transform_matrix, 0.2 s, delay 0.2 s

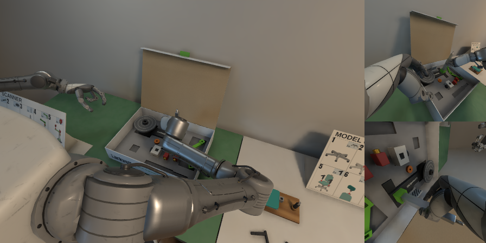R 625 -92 967, 76 -15 -63, 1 98 -22, 9, tips 16 33 133, 16 69 134, 7 48 68, -11 47 60. L 497 260 1077, -20 -70 -68, -96 28 0, 50, tips 13 -18 134, 25 -84 135, 7 -84 135, -11 -43 72. Base. Camera 19 -368 1678, 65 26 -72, 39 -92 2
right matrix: -0.648 0.008 0.762 0.625 -0.163 0.975 -0.150 -0.092 -0.744 -0.221 -0.630 0.967; gripper: 0.009; thumb: 0.016 0.033 0.133; index: 0.016 0.069 0.134; middle: 0.007 0.048 0.068; ring: -0.011 0.047 0.060
left matrix: -0.189 -0.960 -0.204 0.497 -0.656 0.278 -0.701 0.260 0.730 0.001 -0.683 1.077; gripper: 0.050; thumb: 0.013 -0.018 0.134; index: 0.025 -0.084 0.135; middle: 0.007 -0.084 0.135; ring: -0.011 -0.043 0.072
base: 0.000 0.000 0.000

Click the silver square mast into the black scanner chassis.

right matrix: -0.648 0.010 0.762 0.626 -0.165 0.974 -0.153 -0.092 -0.744 -0.225 -0.630 0.966; gripper: 0.016; thumb: 0.014 0.028 0.133; index: 0.016 0.073 0.134; ring: -0.011 0.046 0.061
left matrix: -0.189 -0.960 -0.204 0.497 -0.657 0.278 -0.700 0.260 0.729 0.002 -0.684 1.077; gripper: 0.049; index: 0.026 -0.084 0.135; ring: -0.011 -0.044 0.072
